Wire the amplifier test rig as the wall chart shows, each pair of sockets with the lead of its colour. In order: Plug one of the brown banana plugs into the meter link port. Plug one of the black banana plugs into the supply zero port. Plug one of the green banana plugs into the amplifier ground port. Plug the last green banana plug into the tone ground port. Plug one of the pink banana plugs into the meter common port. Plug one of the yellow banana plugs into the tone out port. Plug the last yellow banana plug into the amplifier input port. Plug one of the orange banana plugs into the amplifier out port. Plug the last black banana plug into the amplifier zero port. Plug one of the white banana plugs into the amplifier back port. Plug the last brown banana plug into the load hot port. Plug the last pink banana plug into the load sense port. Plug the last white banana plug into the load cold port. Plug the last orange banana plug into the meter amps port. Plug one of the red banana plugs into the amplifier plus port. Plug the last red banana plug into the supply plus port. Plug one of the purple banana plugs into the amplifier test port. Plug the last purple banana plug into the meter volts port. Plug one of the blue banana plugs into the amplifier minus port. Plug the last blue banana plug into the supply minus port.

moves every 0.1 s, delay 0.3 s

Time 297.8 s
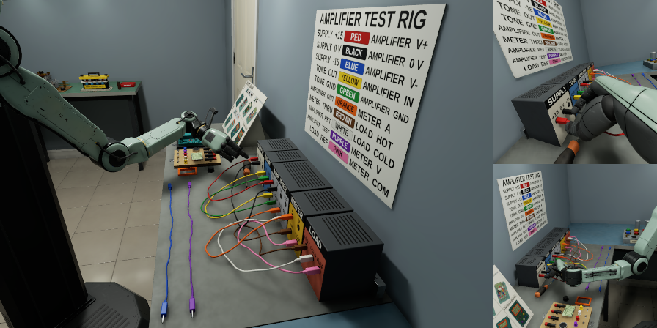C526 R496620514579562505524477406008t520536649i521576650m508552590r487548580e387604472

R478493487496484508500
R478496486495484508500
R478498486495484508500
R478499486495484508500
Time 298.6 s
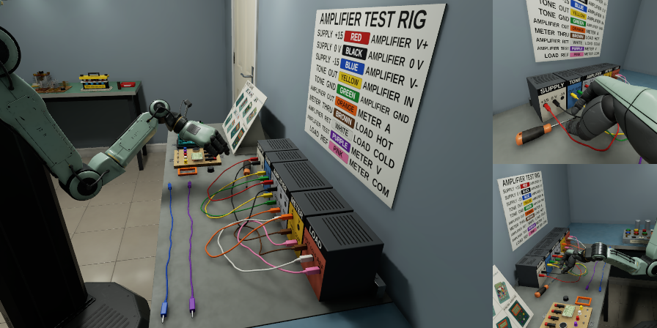C526 R476614505552580529570480431007t519538649i521575650m508552590r487548580e372617451

R479506486495484508500
R480508486495483508500
R481509486494483507500
R481510487494484507500
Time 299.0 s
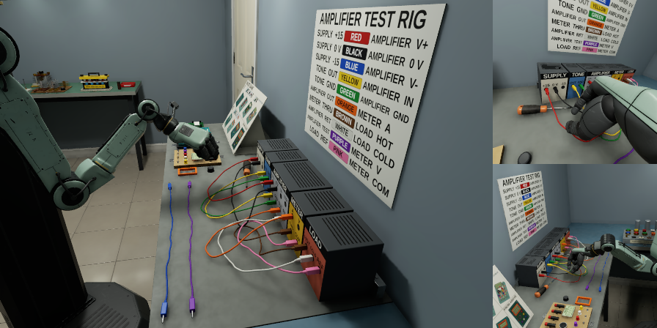C526 R466615499534588534587485453007t519538649i521575650m508552590r487548580e366619442

R482512488494484507500
R484514490494483507500
R486516491494484507500
R489518493493485506500
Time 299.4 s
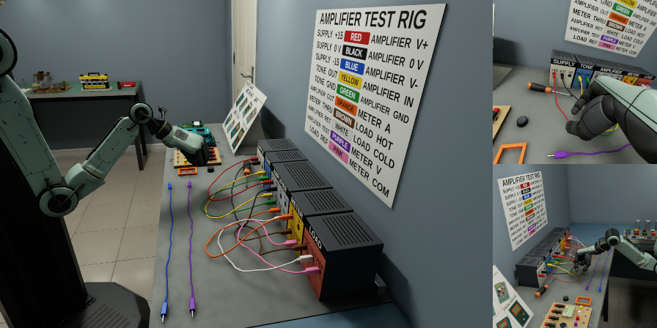C526 R458619493518593532596491474007t519538649i521575650m508552590r487548580e361620436

R493517496494488504500
R497513498496492502500
R499506499498496501500
hold
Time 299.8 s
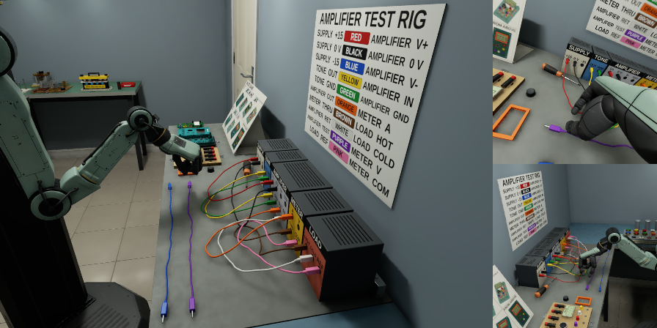C526 R450626489501597526600500499007t519538649i521575650m508552590r487548580e359621433

hold
hold
hold
hold
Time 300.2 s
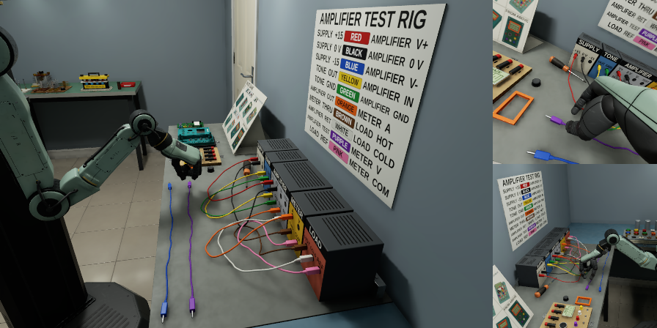C526 R448630488495598520599503510007t519538649i521575650m508552590r487548580e359621433

hold
R499508508
R498516515500501500500
R498519515
R498517511
R499516505
R500514501
